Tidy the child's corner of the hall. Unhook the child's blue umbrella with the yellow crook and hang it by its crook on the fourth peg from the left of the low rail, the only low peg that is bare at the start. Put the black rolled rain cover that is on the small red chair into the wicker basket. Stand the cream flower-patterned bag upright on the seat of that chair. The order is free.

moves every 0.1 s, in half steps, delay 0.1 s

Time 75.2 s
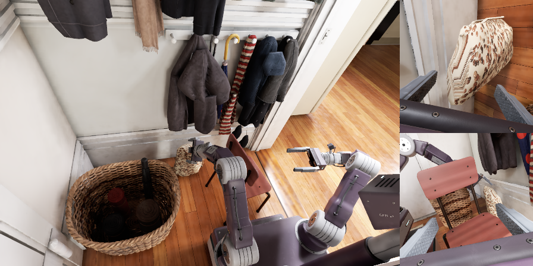C549 R644719403402517499500504600110e682666362 L514757434469578555496556417110e547665346

hold
hold
hold
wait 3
L502500497
hold
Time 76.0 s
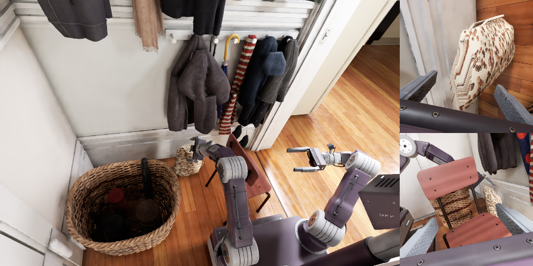C549 R644719403401517499500504600110e682666362 L516757436468577554492555417110e548666348

L499502497
hold
hold
L501512503499498497500
L502528508498494496500
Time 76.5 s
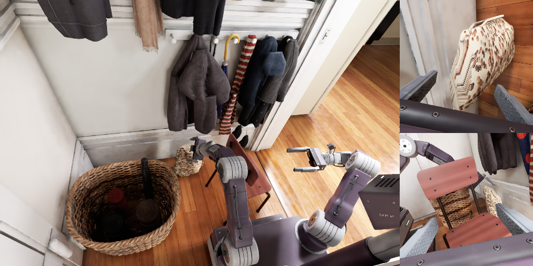C549 R644719403401517499500504600110e682666362 L516757436468577554492555417110e548666347

L503542514496492495500
L504550517494488494500
L504554517492488495500
L504556512490488494500
L505552508492490495500
